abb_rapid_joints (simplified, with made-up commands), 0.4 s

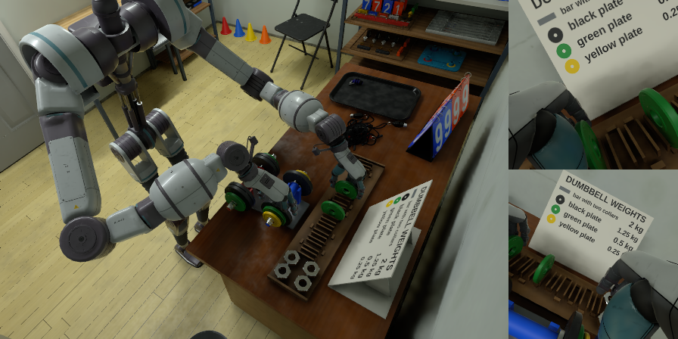R joints 59 37 -67 115 26 -80 72, 634 -30 183, 1 12 -99, 100 0 1, 73, tips 21 -6 153, 21 121 155, 8 54 93. L joints 39 29 -28 86 30 -62 25, 775 228 62, -1 -14 -99, -100 2 0, 56, tips 22 -6 154, 21 -110 155, 9 -55 79. Torso joints 551. Base. Camera 990 -549 1090, -42 50 -75, 82 56 -9
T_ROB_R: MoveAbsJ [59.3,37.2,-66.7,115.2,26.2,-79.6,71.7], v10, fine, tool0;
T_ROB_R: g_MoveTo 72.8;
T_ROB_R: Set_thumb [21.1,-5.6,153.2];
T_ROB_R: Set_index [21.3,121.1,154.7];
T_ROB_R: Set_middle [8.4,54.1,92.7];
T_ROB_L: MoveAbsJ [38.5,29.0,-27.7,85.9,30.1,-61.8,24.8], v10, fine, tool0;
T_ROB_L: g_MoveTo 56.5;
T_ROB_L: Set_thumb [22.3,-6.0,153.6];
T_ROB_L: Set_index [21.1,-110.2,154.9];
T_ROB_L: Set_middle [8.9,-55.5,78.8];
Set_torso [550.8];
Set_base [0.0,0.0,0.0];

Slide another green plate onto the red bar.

T_ROB_R: MoveAbsJ [63.5,26.9,-66.9,103.0,27.0,-79.4,69.6], v300, fine, tool0;
T_ROB_R: g_MoveTo 72.6;
T_ROB_R: Set_thumb [21.2,-5.6,153.3];
T_ROB_R: Set_index [21.4,121.0,154.7];
T_ROB_R: Set_middle [8.4,54.1,92.8];
T_ROB_L: MoveAbsJ [38.9,31.4,-26.2,91.2,32.0,-66.5,25.7], v150, fine, tool0;
T_ROB_L: g_MoveTo 41.0;
T_ROB_L: Set_thumb [25.2,-48.0,148.5];
T_ROB_L: Set_index [26.0,-69.2,149.9];
T_ROB_L: Set_middle [8.9,-55.5,78.7];
Set_base [0.0,0.1,0.0];
